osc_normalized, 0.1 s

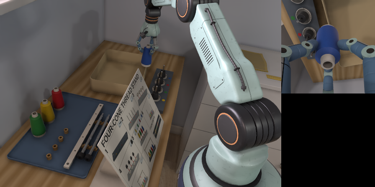R 350 -559 231, 0 -3 -100, 77 -64 2, 38, tips 0 -28 146, 23 13 146, -23 14 146. Base. Camera 185 462 751, 13 -78 -61, -96 -24 10

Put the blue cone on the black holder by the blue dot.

[-0.098, -0.122, 0.022, -0.005, -0.002, -0.048, 0.67, 0.000, 0.000, 0.000, 0.000, 0.000, 0.000, 0.000, 0.000, 0.000, 0.000, 0.000, 0.000]
